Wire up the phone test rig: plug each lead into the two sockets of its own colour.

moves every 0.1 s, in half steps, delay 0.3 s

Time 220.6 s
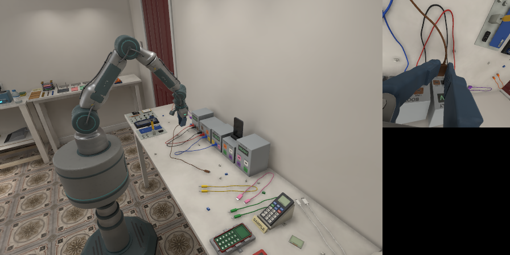C528 R480666576495595531458470586014e424532526

R547548528
R538534520
R522518510
R509508503
R500500500
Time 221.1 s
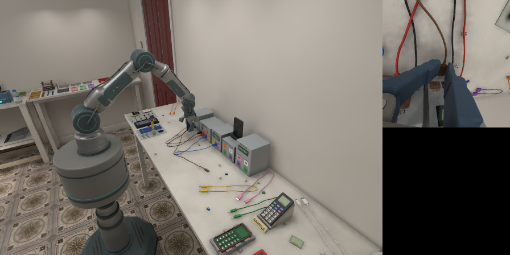C528 R492683588494595532457469585014e438551536

hold
hold
R513498504
R526498510
R528498511
R518498509
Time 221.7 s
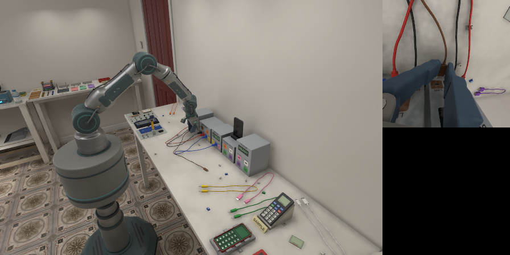C528 R495685589495594532457469585014e440554538

R513496506500500498500
R511496506
R516494509
R522492510501500496500
R526492512503502493500
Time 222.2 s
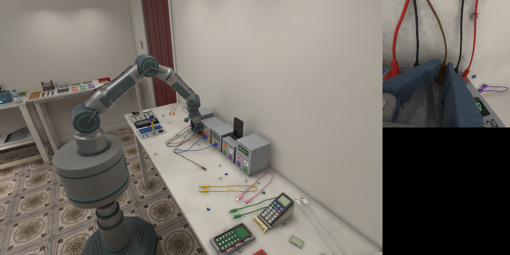C528 R500685591495595532457469585014e442558538

R531490515
R531490515503502491500
R533490515
R531492515505500491500
hold
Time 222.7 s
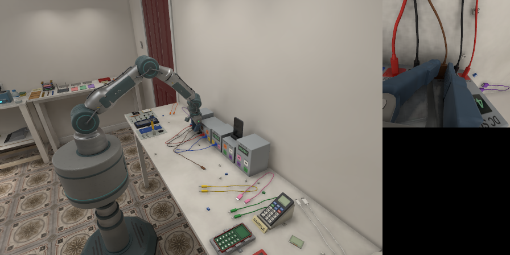C528 R501685592495595532458469585014e443560539

hold
R514494508503500491512
R502496500
R495492497
R491486493
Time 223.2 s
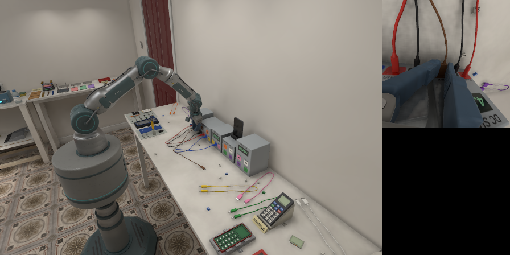C528 R502685592495594532458469585014e443560539

R483470483
R477454473
R475446462500506500500
R477448451500510502500
R487460425500520502500
